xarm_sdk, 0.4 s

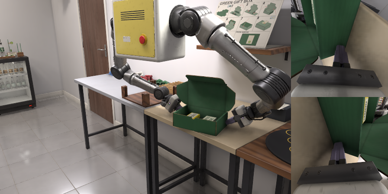R 306 -257 33, -15 82 -55, -10 54 83, 0. L 259 6 32, 15 -82 -55, -9 54 -84, 0. Base. Camera -805 -851 540, 64 71 -29, 73 -68 -4
right.set_servo_cartesian([306.0, -257.5, 32.9, 123.5, 0.1, -169.7])
right.set_gripper_position(0)
left.set_servo_cartesian([259.5, 5.6, 32.2, -123.0, 0.3, -169.7])
left.set_gripper_position(0)
base.move(0.0, 0.0, 0.0)

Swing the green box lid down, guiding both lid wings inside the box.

right.set_servo_cartesian([378.7, -239.8, 32.9, 123.2, 0.0, -170.4])
left.set_servo_cartesian([336.2, 15.2, 32.1, -122.9, -0.2, -170.2])
left.set_gripper_position(3)
base.move(0.0, -0.1, 0.0)
